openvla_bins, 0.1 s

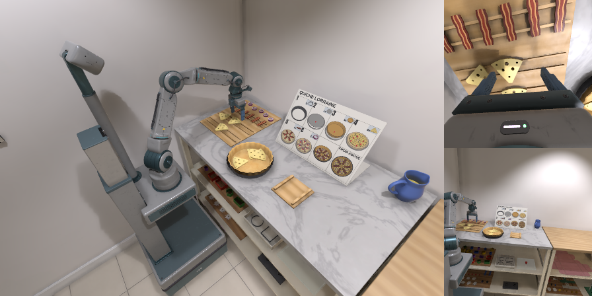R 95 -202 1354, 11 74 66, 51 53 -68, 98. Base. Camera 820, -10 -75 -65

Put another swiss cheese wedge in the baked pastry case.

127 125 133 127 127 128 227 128 128 128
